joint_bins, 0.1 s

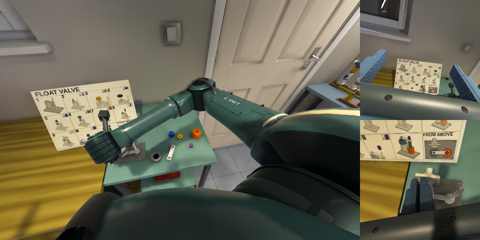R joints 78 10 -97 107 -149 91 98, 479 34 131, 71 1 -70, 2 -100 1, 3. L joints 29 67 58 131 -78 90 20, 285 354 565, 92 -39 -7, -39 -92 -1, 110. Torso joints 405. Base. Head -30 45. Camera 99 -41 534, 61 -35 -71, -50 -86 0

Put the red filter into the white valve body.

127 128 127 127 127 127 128 0 128 128 128 128 128 128 128 255 128 128 128 128 128 128
